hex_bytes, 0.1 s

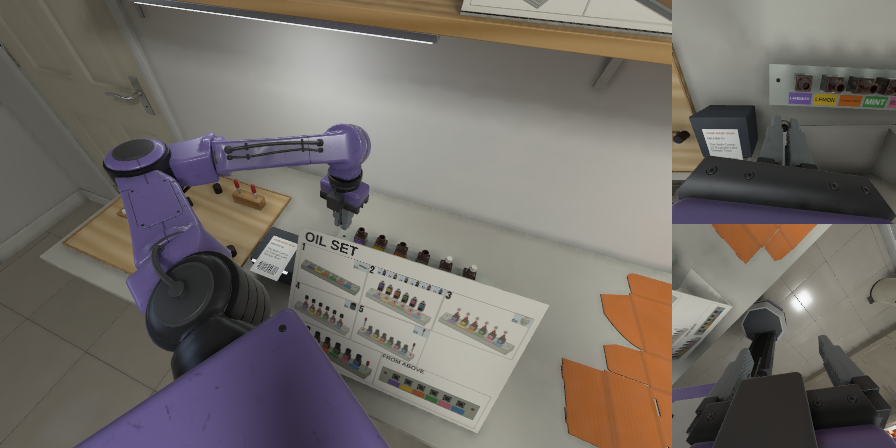R 376 297 -144, 0 100 0, 60 0 -80, 94. L 17 520 446, -1 100 0, 84 1 -55, 10. Base. Head 53 50. Camera 1539, 0 77 64, 100 0 0

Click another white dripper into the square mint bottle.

80080080080080080000089694F802802800853FFF800800800800800
